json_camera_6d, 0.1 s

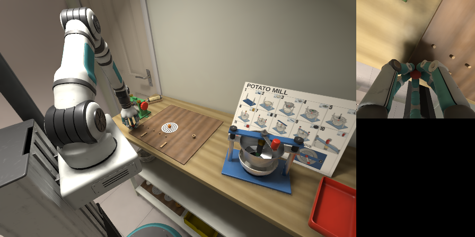R -300 49 1061, 10 82 56, 42 48 -77, 19, tips 0 -17 145, 16 -5 146, 11 14 145, -11 14 146, -17 -6 145. Base. Camera 1650, -10 -82 -56
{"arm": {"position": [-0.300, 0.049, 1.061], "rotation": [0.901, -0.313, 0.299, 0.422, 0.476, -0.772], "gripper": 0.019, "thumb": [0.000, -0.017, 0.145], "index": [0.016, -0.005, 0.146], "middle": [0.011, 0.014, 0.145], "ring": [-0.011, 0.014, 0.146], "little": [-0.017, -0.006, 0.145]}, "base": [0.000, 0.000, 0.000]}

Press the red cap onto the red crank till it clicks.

{"arm": {"position": [-0.275, 0.029, 1.028], "rotation": [0.901, -0.313, 0.299, 0.421, 0.475, -0.772], "gripper": 0.004, "thumb": [0.000, -0.012, 0.143], "index": [0.007, -0.002, 0.141], "middle": [0.006, 0.009, 0.142], "ring": [-0.006, 0.007, 0.141], "little": [-0.009, -0.003, 0.141]}, "base": [0.000, 0.000, 0.000]}
